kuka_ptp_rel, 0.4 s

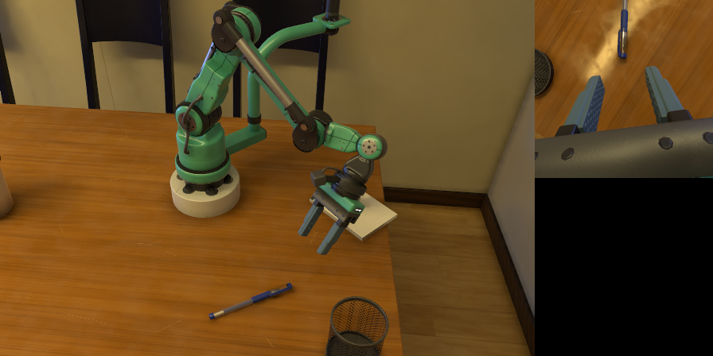R joints -22 27 134 -31 105 -69, 302 25 96, -5 -56 -82, -100 6 2, 40. Camera 687 -394 686, -60 49 -63, 63 78 0

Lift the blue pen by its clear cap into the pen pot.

PTP_REL {A1 6.39, A2 6.98, A3 6.63, A4 -0.69, A5 1.32, A6 2.55}
